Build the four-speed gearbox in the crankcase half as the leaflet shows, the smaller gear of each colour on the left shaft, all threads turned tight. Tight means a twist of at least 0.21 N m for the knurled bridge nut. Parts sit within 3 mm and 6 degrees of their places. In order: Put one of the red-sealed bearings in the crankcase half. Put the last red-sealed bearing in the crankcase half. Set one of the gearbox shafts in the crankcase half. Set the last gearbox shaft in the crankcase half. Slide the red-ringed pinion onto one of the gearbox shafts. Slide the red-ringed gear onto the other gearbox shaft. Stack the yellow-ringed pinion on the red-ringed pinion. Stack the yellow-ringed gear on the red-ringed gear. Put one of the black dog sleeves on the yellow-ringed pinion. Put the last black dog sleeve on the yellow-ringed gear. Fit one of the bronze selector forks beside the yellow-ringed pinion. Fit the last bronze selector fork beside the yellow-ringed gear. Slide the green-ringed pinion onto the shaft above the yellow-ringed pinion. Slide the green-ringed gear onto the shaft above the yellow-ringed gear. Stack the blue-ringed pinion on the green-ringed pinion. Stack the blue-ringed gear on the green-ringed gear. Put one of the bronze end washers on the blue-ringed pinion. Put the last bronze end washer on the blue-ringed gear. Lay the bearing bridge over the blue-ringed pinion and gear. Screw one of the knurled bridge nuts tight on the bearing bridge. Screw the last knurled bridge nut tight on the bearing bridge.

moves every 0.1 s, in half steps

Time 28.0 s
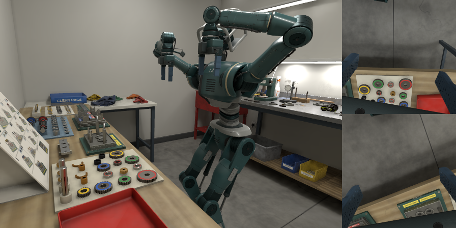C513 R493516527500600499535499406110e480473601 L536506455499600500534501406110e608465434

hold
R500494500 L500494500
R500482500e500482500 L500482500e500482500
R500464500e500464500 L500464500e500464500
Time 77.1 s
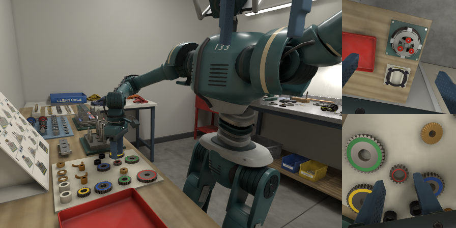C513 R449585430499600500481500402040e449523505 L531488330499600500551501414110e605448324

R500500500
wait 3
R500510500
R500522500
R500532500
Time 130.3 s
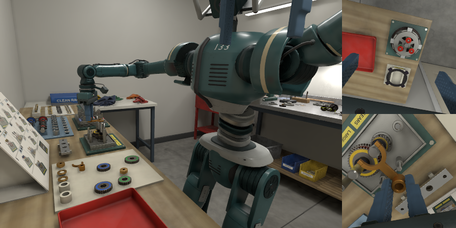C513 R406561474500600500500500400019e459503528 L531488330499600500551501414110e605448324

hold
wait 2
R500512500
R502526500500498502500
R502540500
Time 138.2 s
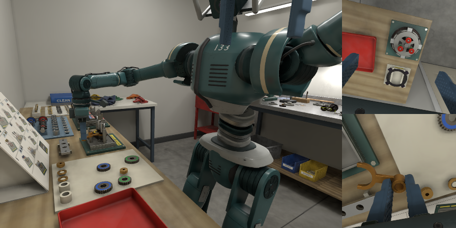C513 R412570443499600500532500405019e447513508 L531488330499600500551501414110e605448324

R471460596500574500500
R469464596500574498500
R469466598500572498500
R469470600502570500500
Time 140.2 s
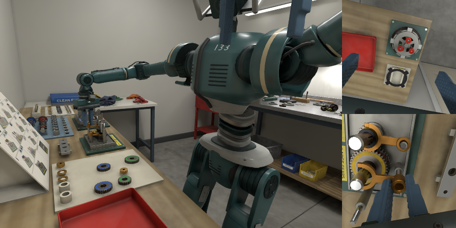C513 R400571485500600500439500421019e460505529 L531488330499600500551501414110e605448324

R500520500
R498516500
hold
R500502498
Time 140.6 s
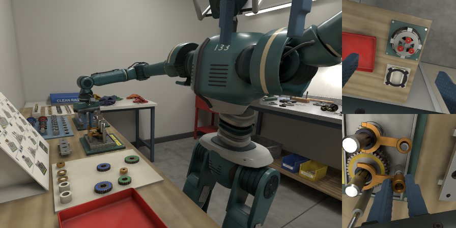C513 R400574485500600500439500420019e459506529 L531488330499600500551501414110e605448324

hold
hold
R500502500
R500506500
R500508500
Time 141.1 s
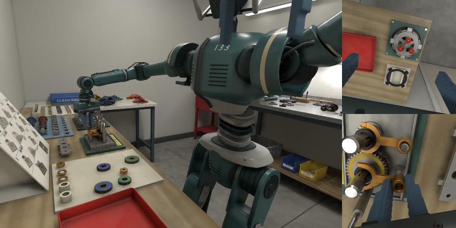C513 R400575485500600500439500420019e459506529 L531488330499600500551501414110e605448324

R500510498
R500510498
R500510498
R500510498
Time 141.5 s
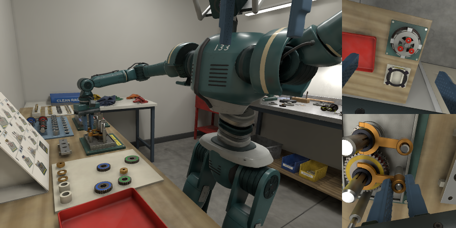C513 R400577485500600500439500421019e459507528 L531488330499600500551501414110e605448324

R500510498
Re500494500
R500502498
hold
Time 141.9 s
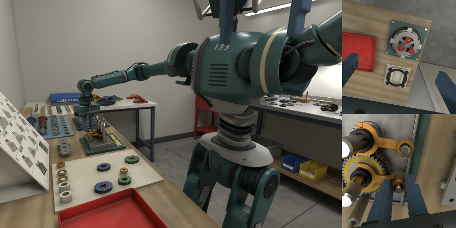C513 R400578485500600500439500420019e459506528 L531488330499600500551501414110e605448324

hold
hold
R500500498500500500510
R500500498500500500506
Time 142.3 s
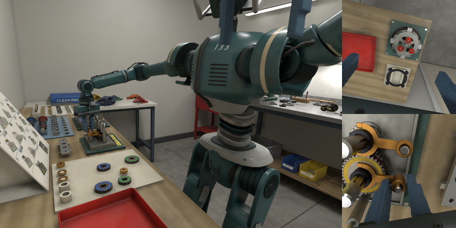C513 R400578485500600500439500420027e459506528 L531488330499600500551501414110e605448324

hold
hold
R500502502
hold
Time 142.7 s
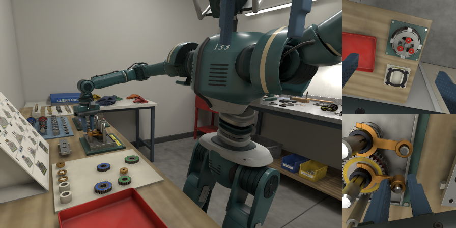C513 R400578485500600500439500420025e459506528 L531488330499600500551501414110e605448324

hold
hold
R500486500500500500528
R500468498
R504450490
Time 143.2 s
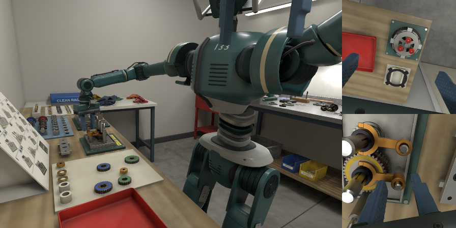C513 R400575485500600500439500421039e459505528 L531488330499600500551501414110e605448324

R512440476500498500500
R528446452500496500500
R541460432500496500500
R553480418500496500500
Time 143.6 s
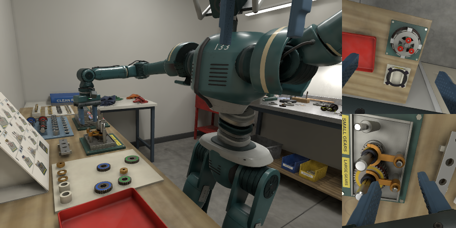C513 R405565475500600500441500419053e459504528 L531488330499600500551501414110e605448324

R559494412500496500500
R563506409500496500500
R563512411500496500500e476514468
R565518413500496498500e474518462
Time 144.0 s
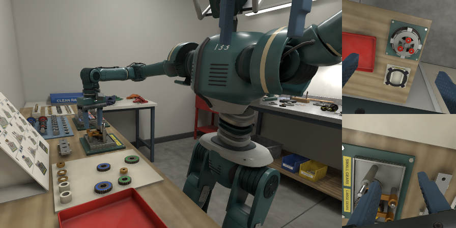C513 R418565456499600500443500418053e454507522 L531488330499600500551501414110e605448324

R565520415500494500500
R567524417500494500500
R567526417498496500500
R567528417498496498500
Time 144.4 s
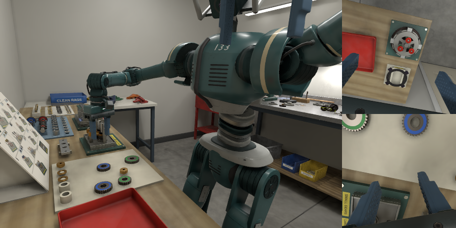C513 R432570438499600500446499416053e448514511 L531488330499600500551501414110e605448324

R567528417500494498500
R565530419500494500500
R565530419e485534422
R567532419500496500500e489532418
